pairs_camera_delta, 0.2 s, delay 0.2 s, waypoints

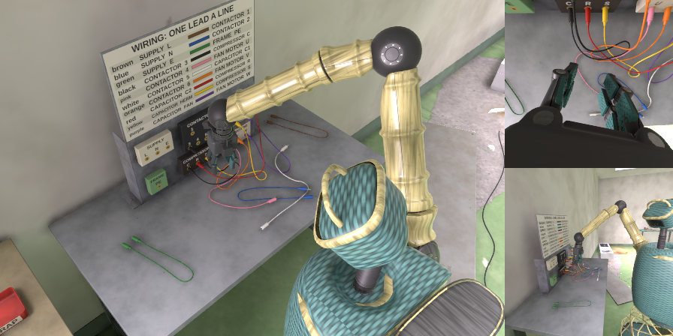R -99 -16 1428, -7 59 81, 91 -30 30, 48. Base. Camera 1193, 0 -70 -72

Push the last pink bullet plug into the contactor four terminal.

position x=+80 y=+42 z=+29 rotation rx=-4.1 ry=+30.1 rz=+30.0 | base forward=+0 left=+0 turn_left=+0.0
